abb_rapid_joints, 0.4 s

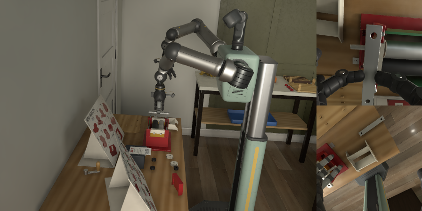R joints 136 55 -127 123 -79 22 -88, 439 -302 308, 0 0 -100, -49 -87 0, 126, tips 0 -82 142, 23 104 128, 0 80 144, -23 102 130. L joints 106 -10 -118 86 -61 18 97, 465 -102 153, 0 2 -100, 0 100 2, 13, tips 0 17 129, 23 -78 145, 0 -14 131, -23 -78 145. Torso joints 812. Base. Camera 448 1793 909, 1 -94 -35, -100 -3 6
T_ROB_R: MoveAbsJ [136.2,54.8,-126.9,123.2,-78.9,22.0,-88.4], vmax, fine, tool0;
T_ROB_R: g_MoveTo 126.1;
T_ROB_R: Set_thumb [0.0,-82.1,142.2];
T_ROB_R: Set_index [23.0,103.7,128.2];
T_ROB_R: Set_middle [0.0,80.4,143.6];
T_ROB_R: Set_ring [-23.0,102.0,129.8];
T_ROB_L: MoveAbsJ [106.2,-10.4,-118.3,86.4,-60.8,18.0,97.2], vmax, fine, tool0;
T_ROB_L: g_MoveTo 12.7;
T_ROB_L: Set_thumb [0.0,16.6,129.3];
T_ROB_L: Set_index [23.0,-77.5,145.4];
T_ROB_L: Set_middle [0.0,-13.8,130.7];
T_ROB_L: Set_ring [-23.0,-78.3,145.1];
Set_torso [812.1];
Set_base [0.0,0.0,0.0];

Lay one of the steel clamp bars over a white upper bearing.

T_ROB_R: Set_thumb [0.0,-82.2,142.1];
T_ROB_R: Set_index [23.0,103.2,128.6];
T_ROB_R: Set_middle [0.0,80.0,144.1];
T_ROB_R: Set_ring [-23.0,103.7,128.0];
T_ROB_L: MoveAbsJ [105.4,-10.3,-119.6,86.0,-61.4,18.3,96.3], vmax, fine, tool0;
T_ROB_L: g_MoveTo 0.0;
T_ROB_L: Set_thumb [0.0,8.8,124.8];
T_ROB_L: Set_index [23.0,-77.4,145.4];
T_ROB_L: Set_middle [0.0,-2.3,124.4];
T_ROB_L: Set_ring [-23.0,-78.6,145.0];
Set_base [0.1,0.1,0.0];
